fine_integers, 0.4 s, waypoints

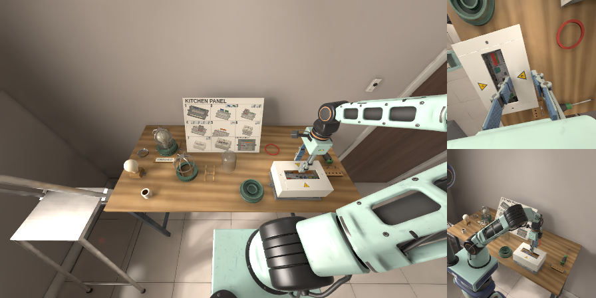R 382 -218 120, 0 -2 -100, 100 1 0, 51. Base. Head 0 50. Camera -3 135 687, 64 0 -77, 0 -100 0
38191,-21840,12036,22018,22274,-238,5082,0,0,0,-8,8780

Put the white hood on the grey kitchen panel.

38207,-21827,10996,22026,22285,-258,4212,7,22,0,-3,8778
